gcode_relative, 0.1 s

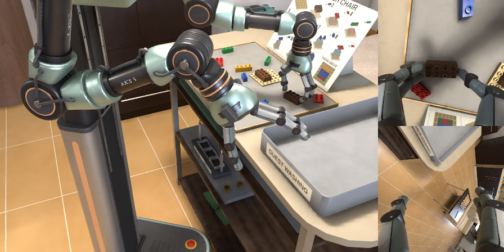R 419 -241 242, 63 -1 -77, 77 9 63, 126, tips 0 -75 146, 12 74 147, -12 74 147. L 471 326 37, 0 0 -100, -77 64 0, 67, tips 0 43 143, 12 -42 143, -12 -42 143. Base. Camera 433 -827 712, -23 78 -59, 97 26 -3

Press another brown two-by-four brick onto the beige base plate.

T2 G91 G1 X0.3 Y0.1 Z-3.1 A0.0 B0.0 C0.0 S67.9
